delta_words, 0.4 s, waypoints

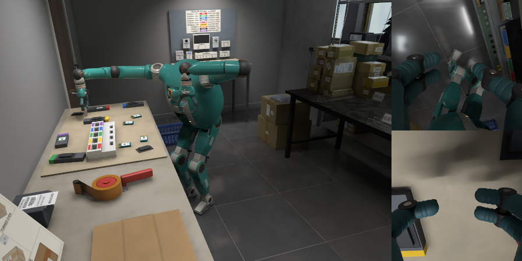R -770 569 1808, -1 100 -1, -19 1 98, 38, tips 0 -28 129, 12 27 131, -12 27 130. L -63 500 1497, 0 100 0, -98 0 18, 38, tips 0 28 145, 12 -27 146, -12 -27 146. Base. Camera 637, -1 38 92, 100 3 0

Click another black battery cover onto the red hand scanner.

R left 89 down 23 away 73 tipaway 1 close 1t500500499i500500500m500500500 L right 0 open 1t500500500i500500500m500500500 B500500500
